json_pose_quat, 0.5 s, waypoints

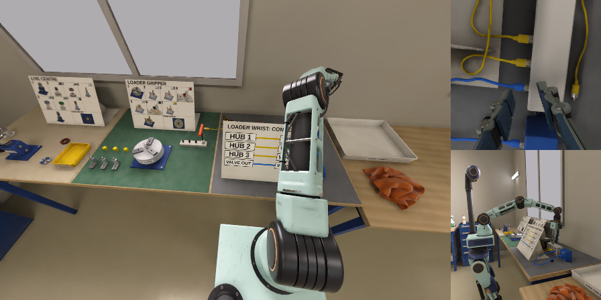R 625 -205 977, -6 12 -99, 94 34 -1, 36. Base. Camera -5 141 1559, 62 5 -79, 8 -100 0
{"arm": {"position": [0.625, -0.205, 0.977], "rotation": [0.058, -0.572, -0.817, -0.033], "gripper": 0.036}, "base": [0.000, 0.000, 0.000]}

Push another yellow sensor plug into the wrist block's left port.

{"arm": {"position": [0.626, -0.265, 0.964], "rotation": [0.047, -0.707, -0.705, -0.042]}}
